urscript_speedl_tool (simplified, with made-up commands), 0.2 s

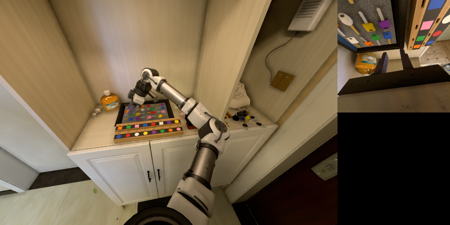R -212 367 494, -57 82 -6, 22 8 -97, 34. Base. Head -12 38. Camera 457, 0 61 79, 100 0 0

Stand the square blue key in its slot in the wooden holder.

speedl(in_tool([0.010, -0.039, 0.035, -0.13, -0.31, 0.27]), a=5)
rq_move(176)
set_base([0.000, 0.000, 0.00])
set_head([0.00, 0.00])
